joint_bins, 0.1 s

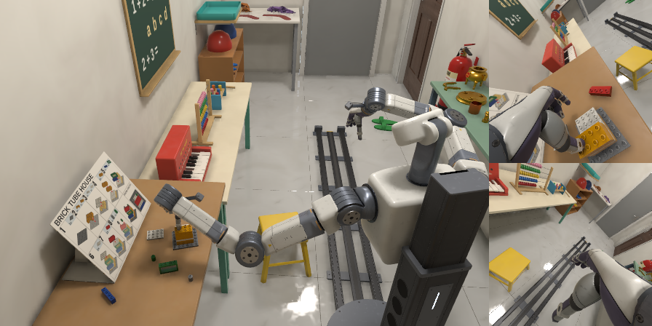R joints 101 22 -74 98 -114 99 -109, 563 -27 234, 0 0 -100, 100 0 0, 96, tips 15 -12 123, 21 106 124, 4 106 125, -13 107 122, -28 104 102. L joints 3 62 63 67 61 -102 -51, 320 760 86, 4 1 -100, -100 5 -4, 51, tips 14 -1 124, 15 -91 125, 6 -43 74, -10 -40 66, -22 -39 59. Torso joints 498. Base. Camera -811 693 1076, 82 -14 -56, -18 -98 -2

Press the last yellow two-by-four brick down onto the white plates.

128 128 128 128 128 128 128 255 128 128 128 128 128 128 128 128 128 128 128 128 128 128 128 128 128 128 128 128 128 128 126 128 128 128 128 128 128 128 128 128 128 128 128 128 128 128 128 128 128 128
